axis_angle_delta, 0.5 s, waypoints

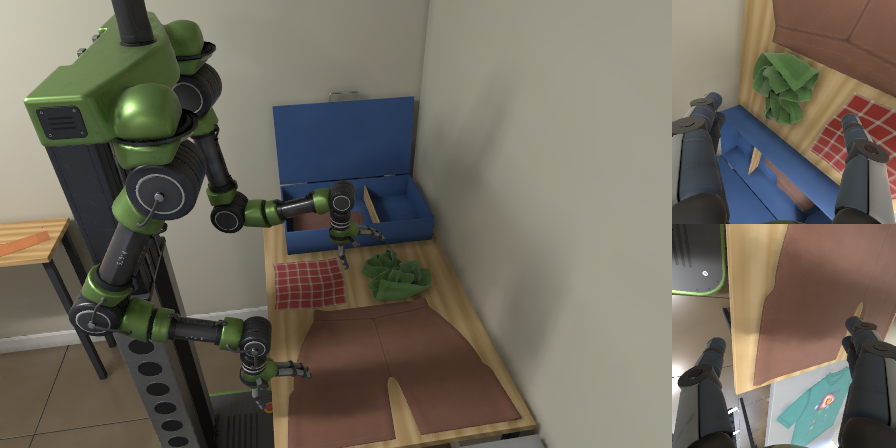R 237 -219 872, 48 13 -87, 84 22 50, 126, tips 0 -76 145, 12 74 147, -12 74 147. L 520 157 1008, 55 15 -82, -79 -21 -57, 126, tips 0 75 145, 12 -74 147, -12 -74 147. Base. Camera 284 -992 1963, 11 80 -59, 99 -14 -1

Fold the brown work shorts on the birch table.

right position: -0.1 0.2 0.1; rotation: -0.93 -0.37 -0.06 0.2; thumb: 0.0 0.0 0.0; index: 0.0 0.0 0.0; middle: 0.0 0.0 0.0
left position: -0.1 0.2 0.0
base: 0.9 -2.6 1.1
